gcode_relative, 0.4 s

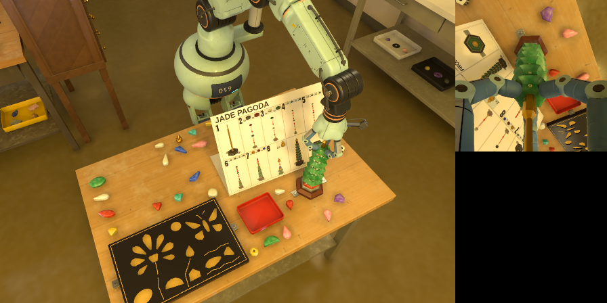R 602 56 229, 1 2 -100, 49 -87 -1, 24, tips 0 -21 132, 17 9 132, -18 9 132. Base. Camera 1027 -472 1029, -55 26 -79, 45 89 -2

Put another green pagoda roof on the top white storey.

G91 G1 X0.0 Y0.0 Z0.0 A0.0 B0.0 C0.0 S34.0
M100 (thumb) 0.0 -8.8 2.3
M100 (index) 9.6 6.2 4.2
M100 (middle) -10.4 5.0 2.1
